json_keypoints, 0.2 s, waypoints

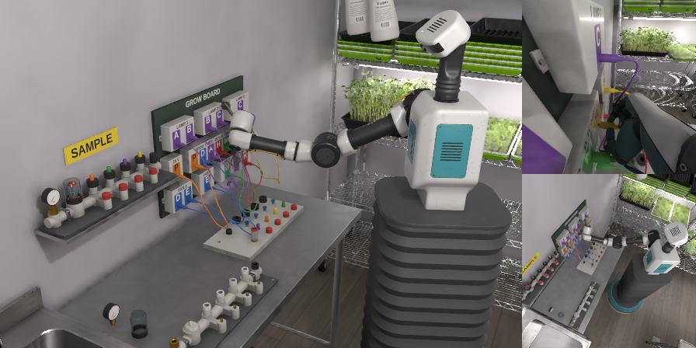R 617 -472 218, 45 -35 -82, -61 -79 0, 0, tips 13 36 107, 18 56 109, 7 46 62, -10 44 56, -22 42 51. Base. Camera 400 1496 975, 6 -91 -40, -100 -7 0
{"arm": {"points": [562.8, -430.1, 316.7, 622.9, -464.5, 218.2, 610.5, -480.4, 218.2], "thumb": [12.9, 35.9, 106.6], "index": [18.4, 56.3, 108.9], "middle": [6.5, 45.7, 62.1], "ring": [-10.0, 43.8, 55.7], "little": [-22.2, 41.8, 50.8]}, "base": [0.0, 0.0, 0.000]}

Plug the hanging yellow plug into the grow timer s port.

{"arm": {"points": [569.5, -433.2, 321.7, 630.6, -467.8, 223.9, 618.4, -483.6, 223.9], "thumb": [20.4, 60.6, 89.1], "index": [23.9, 32.7, 90.4], "middle": [6.6, 45.7, 61.3], "ring": [-10.1, 44.0, 55.0], "little": [-21.8, 41.8, 51.0]}}
